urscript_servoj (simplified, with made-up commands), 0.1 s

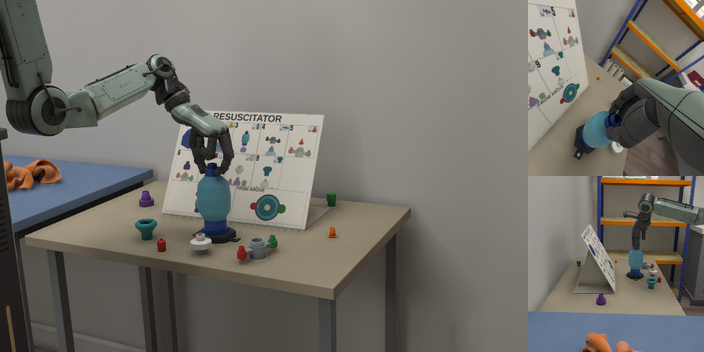R joints 11 2 101 -36 -94 74, 487 -197 940, 1 0 -100, -1 -100 0, 26, tips 19 34 148, 32 79 150, 9 79 149, -13 51 67. Torso joints 821. Base. Camera -890 -992 1328, 87 42 -25, 42 -91 -4
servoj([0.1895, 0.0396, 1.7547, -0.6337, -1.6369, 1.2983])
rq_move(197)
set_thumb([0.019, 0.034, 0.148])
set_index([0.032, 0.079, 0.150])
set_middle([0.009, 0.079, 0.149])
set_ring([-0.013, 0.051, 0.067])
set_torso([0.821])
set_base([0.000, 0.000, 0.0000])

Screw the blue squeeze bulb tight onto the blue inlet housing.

servoj([0.1739, 0.1499, 1.6217, -0.6572, -1.8413, 1.5964])
rq_move(229)
set_thumb([0.026, 0.074, 0.131])
set_index([0.027, 0.056, 0.142])
set_middle([0.008, 0.060, 0.141])
